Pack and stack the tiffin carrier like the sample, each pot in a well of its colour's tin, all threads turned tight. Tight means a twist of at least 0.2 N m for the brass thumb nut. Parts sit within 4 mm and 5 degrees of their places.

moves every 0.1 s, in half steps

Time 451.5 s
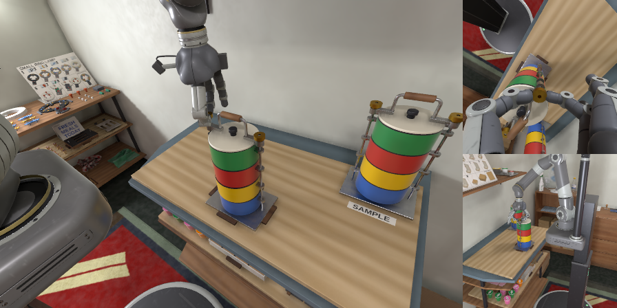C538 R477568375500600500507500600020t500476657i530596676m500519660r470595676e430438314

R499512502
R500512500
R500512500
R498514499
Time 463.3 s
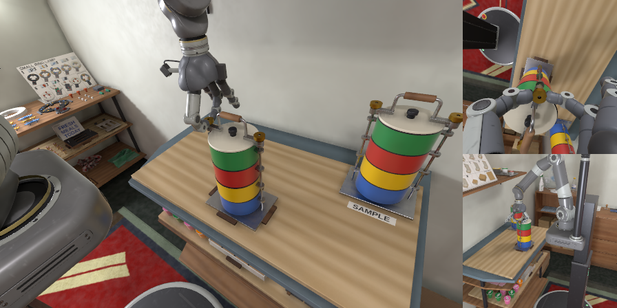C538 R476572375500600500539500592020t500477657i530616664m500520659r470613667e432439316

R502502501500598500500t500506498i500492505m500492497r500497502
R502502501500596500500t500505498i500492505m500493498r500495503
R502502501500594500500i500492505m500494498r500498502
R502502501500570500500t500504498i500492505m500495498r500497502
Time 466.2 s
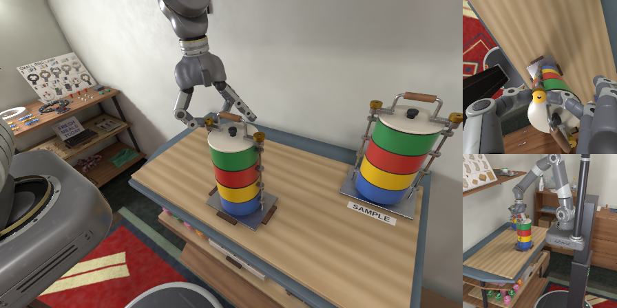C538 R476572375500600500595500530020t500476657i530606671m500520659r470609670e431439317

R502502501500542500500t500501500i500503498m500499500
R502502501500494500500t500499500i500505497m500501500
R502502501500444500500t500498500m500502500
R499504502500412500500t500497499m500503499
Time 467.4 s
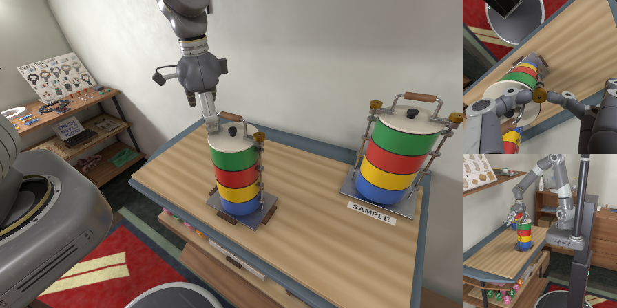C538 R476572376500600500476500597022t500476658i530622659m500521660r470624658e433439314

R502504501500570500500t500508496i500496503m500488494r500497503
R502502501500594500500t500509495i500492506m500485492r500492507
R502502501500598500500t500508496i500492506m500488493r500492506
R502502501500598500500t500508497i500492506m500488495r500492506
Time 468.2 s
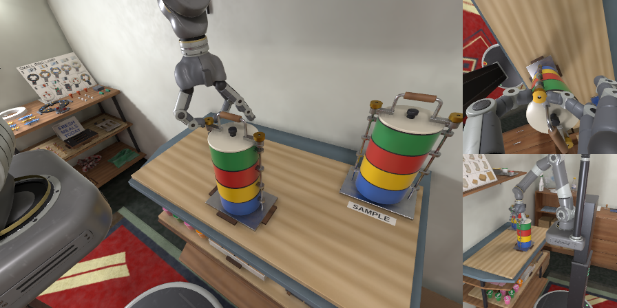C538 R476572375500600500594500534020t500477657i530606670m500520659r470606671e431439317

R502502501500554500500t500501499i500501500m500498499r500503498
R502502501500510500500t500499500i500505497m500501500r500505497
R502502501500458500500t500498500m500502500
R502502501500418500500t500497500m500503500
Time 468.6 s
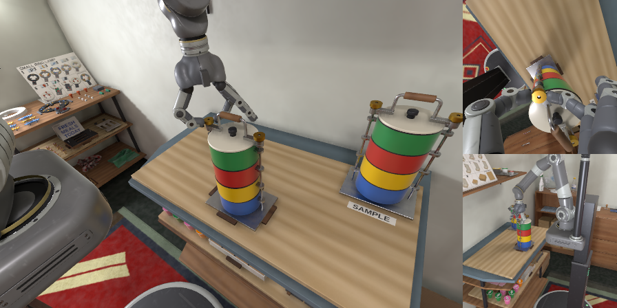C538 R477572375500600500591500542024t500474658i530610668m500521659r470611668e430439317

R500504500500404500500
R500504500500402500500
R500502500499402502500t500500499
R498502501499404502500i500504497r500504497
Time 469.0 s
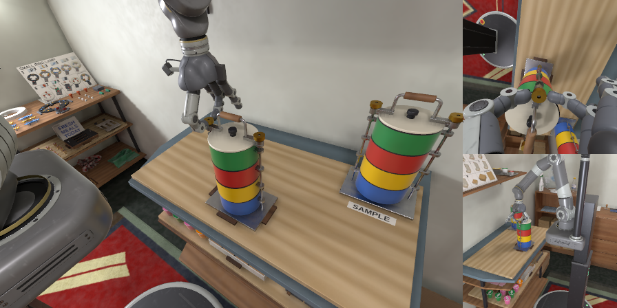C538 R477572376500600500537500593027t500473657i530610668m500523659r470611668e432439316

R498502499500404500500t500502500i500514489r500513489e506500487
R498502499500404500500t500505499i500511492m500494498r500510492
R500502500500414500500t500510497i500502499m500487494r500501499
R502504501500480500500t500514494i500492506m500480490r500492506
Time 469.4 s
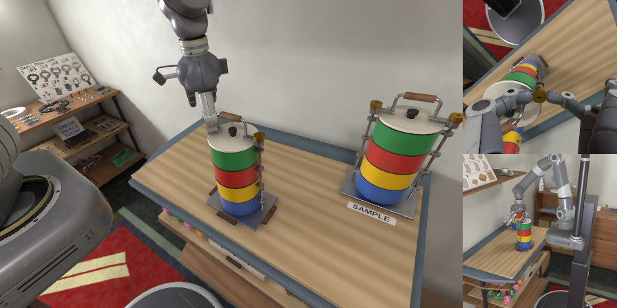C538 R476572376500600500474500597020t500476657i530620661m500520658r470619661e433440314

R500504500500556500500t500511495i500492506m500484492r500492506
R500502500500590500500t500510496i500492506m500485493r500492506
R502502501500598500500i500492505m500487494r500492505
R502502501500598500500t500508497i500492505m500489495r500492505
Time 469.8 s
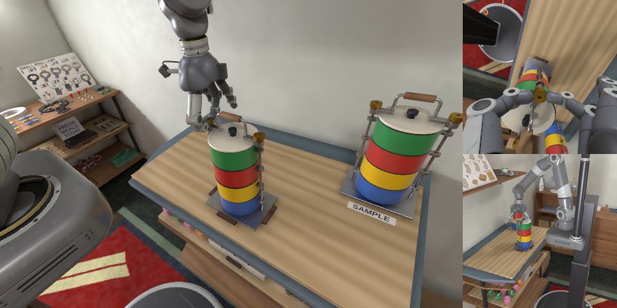C538 R476572375500600500532500595019t500477657i530611668m500520658r470610668e432439315

R502502501500596500500t500507497i500492505m500490496r500492505
R502502501500596500500t500506498i500492505m500492497r500492505
R502504501500596500500t500505498i500492505m500493497r500492504
R502504501500594500500t500504498i500494503m500494498
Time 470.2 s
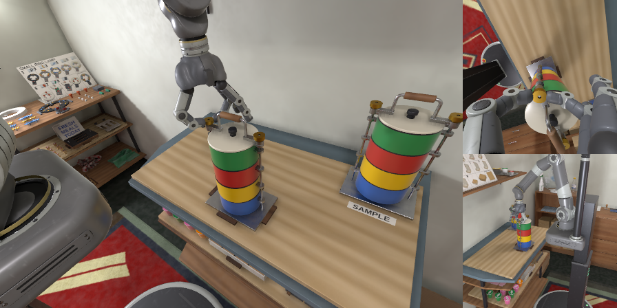C538 R476572375500600500592500539020t500477657i530600674m500520659r470599674e431439316

R502504501500566500500m500495498
R502504501500528500500r500494503
Ri500498501m500496498
Ri500497501
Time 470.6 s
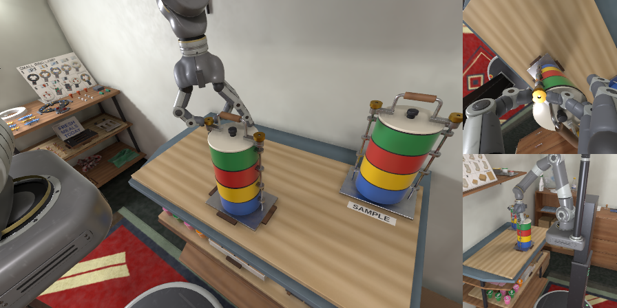C538 R476572375501600500598499519020t500476657i530597676m500520659r470601674e430439317

R500502500500500500500
hold
hold
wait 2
R502504501t500502499m500498499r500498501
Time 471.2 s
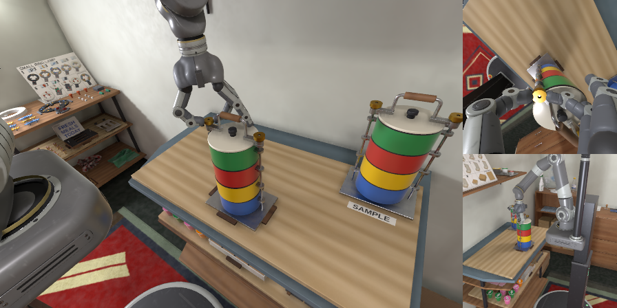C538 R476572375502600500598498519021t500476657i530594676m500520659r470599674e429439316

R502506501499490504500t500500499m500499500r500501500
R502504501499454504500t500498500m500502500r500499500
R501504502499418504500t500497500m500503500r500499500
R500504500499404502500
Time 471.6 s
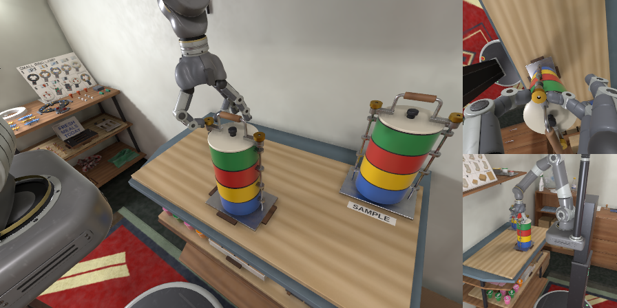C538 R476572376501600500586499550024t500474657i530594676m500522659r470599674e431439317

R500504500499404502500
R500502500499404502500
R499502502500402500500i500505497r500505498
R498502499500404500500t500502501i500530481m500500501r500526483
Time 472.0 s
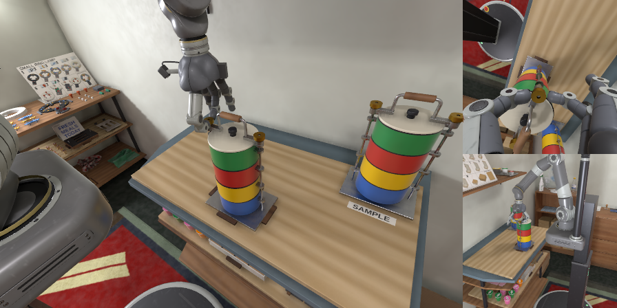C538 R476572376500600500519500598027t500473657i530597675m500523659r470602673e432439316

R499502498500404500500t500506499i500527483m500495498r500523485
R500504500500412500500t500510497i500514491m500487495r500510493
R500504500500480500500t500514494i500496503m500480490r500497502
R500502500500556500500t500510495i500492506m500485493r500492506
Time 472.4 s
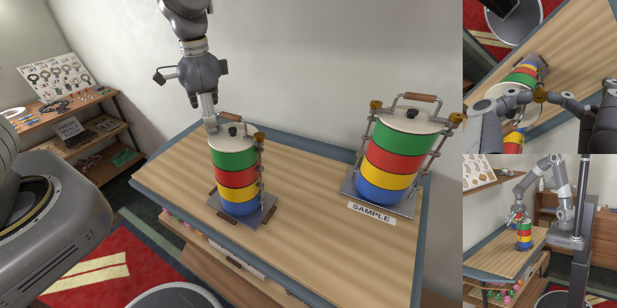C538 R476572375500600500479500598019t500477657i530617663m500520658r470618663e432439315

R500502500500590500500t500510496i500492506r500492506
R502502501500598500500t500509496i500492505m500487494r500492505
R502502501500598500500t500507497i500492505m500489496r500492505
R501502502500596500500t500506497i500492505m500491496r500492505
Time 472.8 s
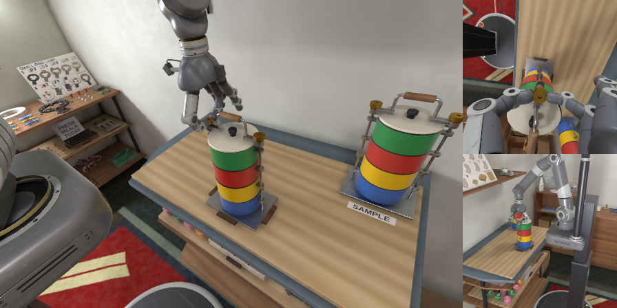C538 R476572375500600500549500587019t500477657i530608670m500520659r470608669e431439316

R502502501500596500500i500492505m500492497r500492505
R502502501500596500500t500505498i500493504m500494498r500492504
R502502501500594500500t500504498i500496502m500495498r500495502
R502502501500566500500t500502499i500501499m500497499r500501500
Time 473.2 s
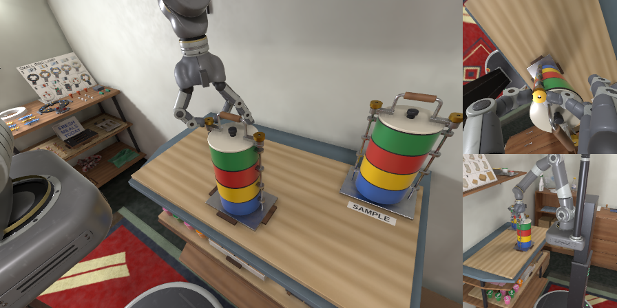C538 R476572375500600500595500531020t500477658i530599675m500520659r470601673e430439317

Rt500500499i500504498m500500499r500502499
R502504501499474502500t500499500m500502500r500501500
R502504501499428502500t500497500m500503500
R501504502499406502500m500502500
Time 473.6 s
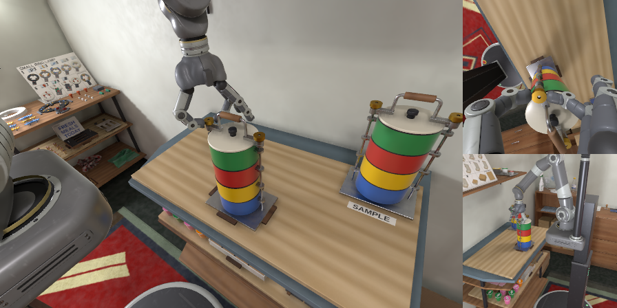C538 R476572375500600500585500553025t500474658i530604673m500522659r470604672e430439317

R500502500500402500500
R500502500500402500500e506498487
R498502499500404500500
R500504500499404502500t500505500i500521484m500498501r500521484
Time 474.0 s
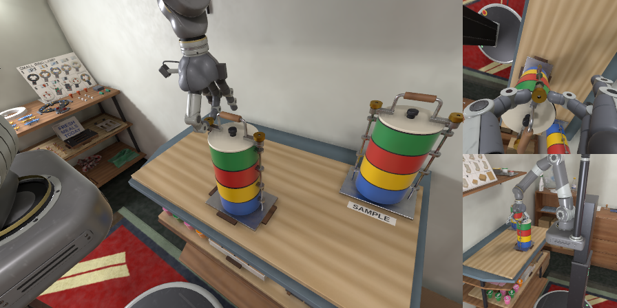C538 R476572375500600500525500597027t500473658i530604672m500523659r470604672e432439316

R498504499499404502500t500504499i500520485m500497499r500520485
R498502501500404500500t500504500i500518486m500499501r500517487
R500502500500456500500t500503499i500506495m500496499r500506495
R502502501500536500500t500507497i500496504m500490495r500495504
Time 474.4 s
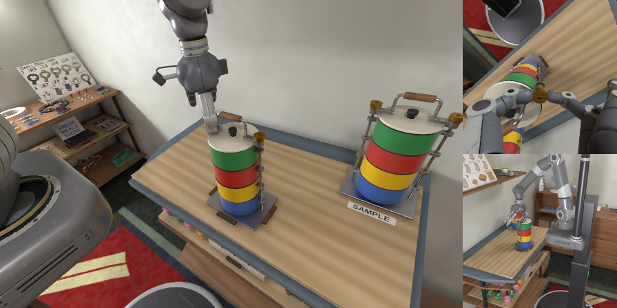C538 R476572375500600500481500598022t500476658i530623658m500521660r470623658e433439315

R501502502500584500500t500510495i500492506m500484492r500492506
R502502501500596500500t500509495m500487493r500492506
R502502501500598500500t500509496i500492506m500488495r500492506
R502502501500598500500t500507497i500492505m500490496r500492505
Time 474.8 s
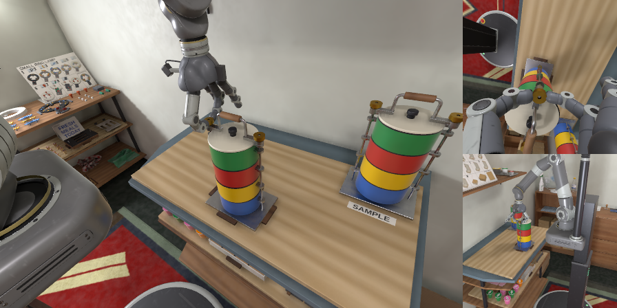C538 R476572375500600500553500585019t500477657i530614665m500519659r470614665e432439316

R502500501500596500500t500506498i500492505m500492497r500492505
R502502501500596500500t500505498i500492505m500493497r500492505
R502502499500596500500i500492505m500494498r500492505
R502502499500576500500t500503499i500497502m500497499r500497502
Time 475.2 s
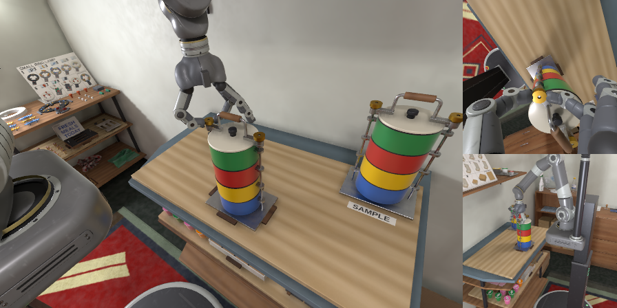C538 R476572375500600500594500535020t500476658i530606671m500520659r470605671e430439317

R502502501500538500500t500501500i500503498m500499500r500503498
R502502501500490500500t500499500m500501500
R502504501500440500500t500498500i500504497m500502500r500503498
R500504500500408500500t500497499m500503499
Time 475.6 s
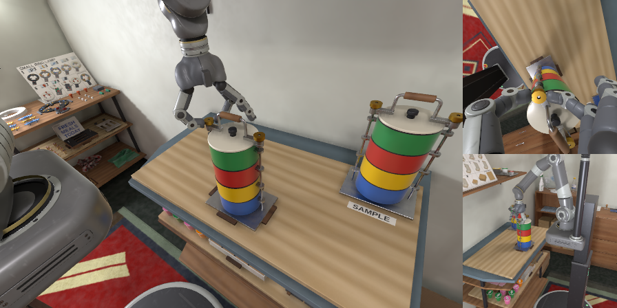C538 R476572376500600500588499548024t500474658i530608669m500521660r470608669e430439317

R500502500500400500500
R500502500500402500500
R500502500500404500500m500501500
R498502499500404500500t500502500i500511493m500501501r500511493e507500490
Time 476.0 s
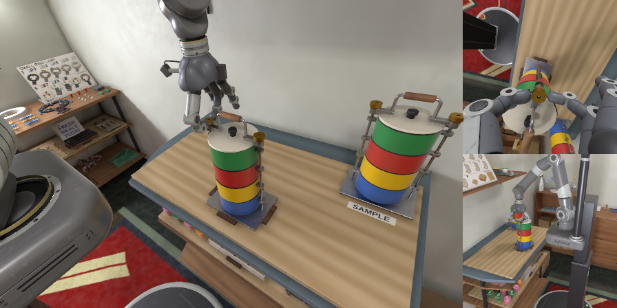C538 R477572376500600501539499592027t500473657i530609668m500523659r470608669e431439316

R498502499498404499500i500516489r500516488
R500502500498404499500t500506499i500511493m500494498r500511492
R499504502499436502500t500510497i500498501m500486494r500499501
R500504500500512500500t500514494i500493506m500479489r500492506
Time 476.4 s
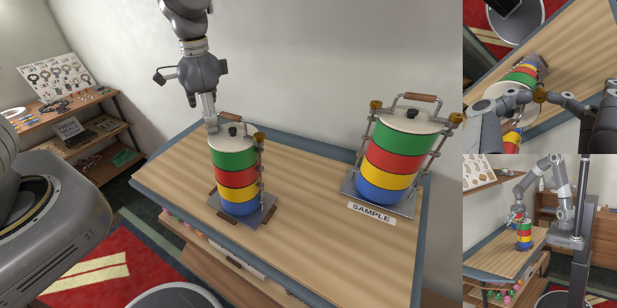C538 R476572375500600500478500597020t500477657i530619662m500520658r470620661e433439315

R502502501500574500500t500510495i500492506m500485493
R502502501500596500500t500510496i500492506r500492506
R502502501500598500500t500509496i500492506m500488495r500492505
R502502501500596500500t500508497i500492505m500489496r500492505
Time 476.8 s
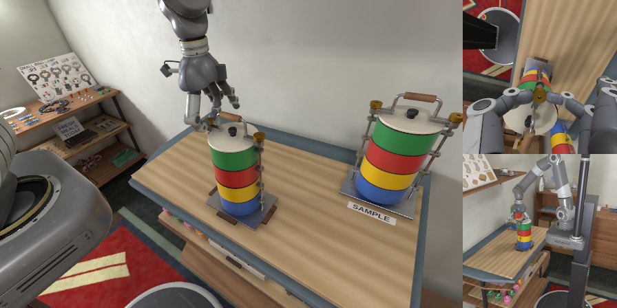C538 R476572375500600500539500592019t500477657i530611668m500520658r470611668e432439316

R502502501500596500500t500507497i500494504m500491496r500492505
R502502501500596500500t500506497i500497502m500492497r500492505
R502504501500596500500t500505498i500496502m500494498r500492505
R502504501500588500500t500504498i500497501r500493503
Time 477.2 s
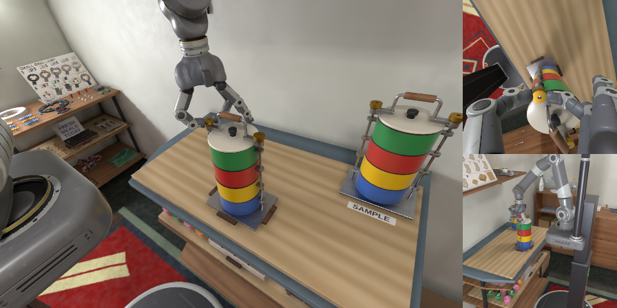C538 R476572375500600500591500541020t500477657i530606672m500520659r470601674e430439317

R502502501500550500500i500498501m500495498r500496502
R502504499500516500500i500497502m500496498
Rt500504498i500495502m500496498r500493503
Ri500497501r500494503
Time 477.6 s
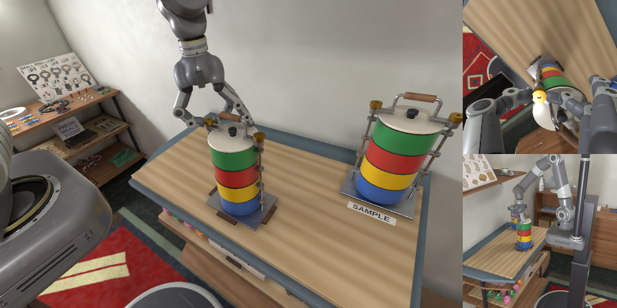C538 R476572375501600500598499519020t500476658i530601674m500520659r470602673e429439317

R500502500500500500500i500499500m500497498r500494503
Ri500497501r500493503
hold
hold
R502504501499500504500t500503499i500498501m500497499r500497502
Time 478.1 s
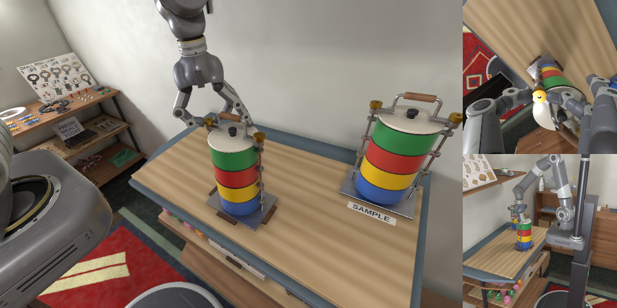C538 R476572375502600500598498519021t500476658i530597675m500521659r470598674e429439317

R502504501501492504500t500501500i500501500m500499500r500499501
R502504501501456504500t500499500m500501500r500500501
R502506501499418504500t500498500m500502500r500499500
R501506502499402504500t500497500m500503500r500499500
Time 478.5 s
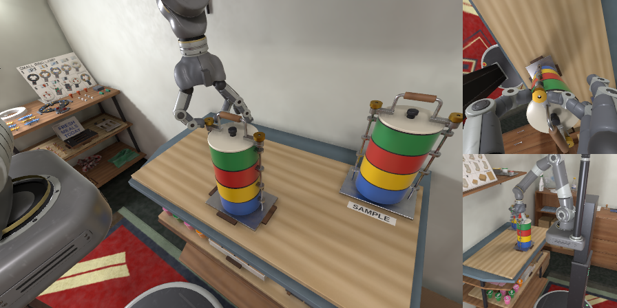C538 R476572375501600500587499550024t500475658i530597675m500522659r470599675e430439317

R500504500499402502500
R500502500500404500500
R498502499500404500500i500502499r500502499
R498502499500404500500t500502499i500527481r500526483
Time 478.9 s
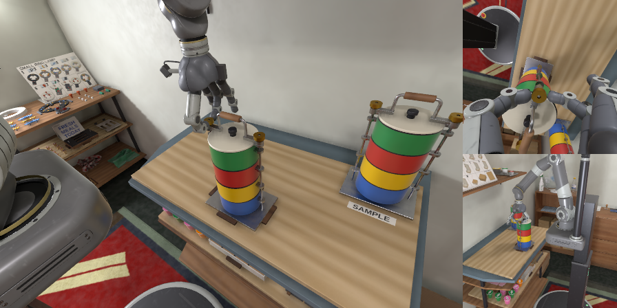C538 R477572376500600500538500593028t500473658i530597675m500524660r470599674e431439316

R498502499500404500500t500506498i500525484m500494498r500523485
R500502500500412500500t500505500i500522484m500496500r500520485
R500502500499478502500t500505498i500505496m500493497r500504496
R499502502499556502500t500508497i500494504m500487494r500495504
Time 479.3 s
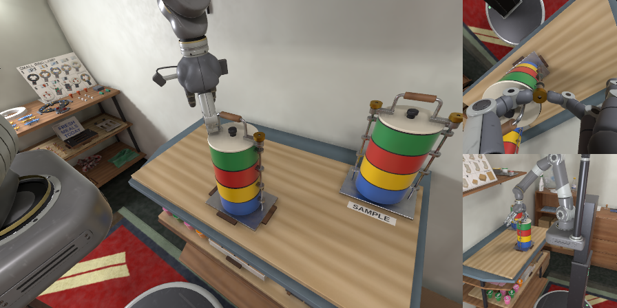C538 R476572375500600500479500598022t500476657i530623659m500521659r470622659e432439315

R502504501500592500500t500510495i500492506m500484491r500492506
R502502501500598500500t500509496i500492506m500486493r500492506
R502502501500596500500i500492505m500487494r500492506
R502502501500596500500t500508497i500492505m500489496r500492505
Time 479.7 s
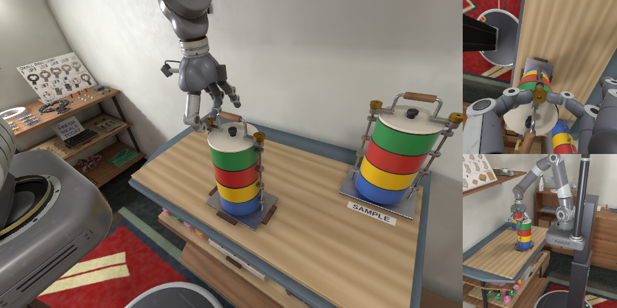C538 R476572375500600500549500587019t500477657i530613665m500519658r470614665e431439317

R502502501500596500500t500507497i500492505m500491496r500492505
R502502501500596500500t500506498i500493504m500492497r500492505
R502502501500594500500t500505498i500494503m500494497r500493504
R502502501500566500500t500502499i500499500m500497499r500499501
